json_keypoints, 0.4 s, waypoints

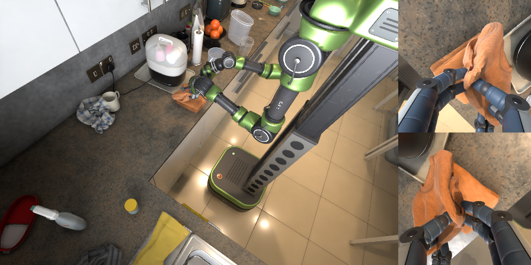R 507 18 1030, 25 15 -96, -74 -61 -29, 2, tips 0 -18 145, 12 1 145, -12 1 146. L 507 116 1030, 25 -15 -96, 78 -55 29, 2, tips 0 17 144, 12 -3 146, -12 -2 145. Base. Camera 92 821 1903, 23 -49 -84, -84 -54 9
{"right": {"points": [476.5, -0.3, 1144.6, 514.7, 24.8, 1033.1, 498.4, 11.4, 1026.7], "thumb": [0.0, -18.1, 144.6], "index": [11.5, 1.4, 145.2], "middle": [-11.5, 0.6, 146.4]}, "left": {"points": [476.7, 134.0, 1144.8, 515.4, 110.3, 1033.2, 498.1, 122.4, 1026.8], "thumb": [0.0, 16.8, 143.8], "index": [11.5, -3.1, 146.2], "middle": [-11.5, -1.6, 145.5]}, "base": [0.0, 0.0, 0.000]}

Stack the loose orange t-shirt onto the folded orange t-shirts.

{"right": {"points": [456.4, -4.2, 1114.6, 491.6, 20.1, 1002.1, 476.7, 8.0, 996.5], "thumb": [0.0, 10.3, 130.1], "index": [11.5, -18.0, 133.7], "middle": [-11.5, -22.0, 132.9]}, "left": {"points": [457.1, 130.8, 1114.5, 493.1, 107.0, 1002.1, 477.4, 118.1, 996.5], "thumb": [0.0, -9.1, 130.9], "index": [11.5, 18.8, 133.5], "middle": [-11.5, 18.5, 133.9]}, "base": [-0.5, -0.5, 0.000]}
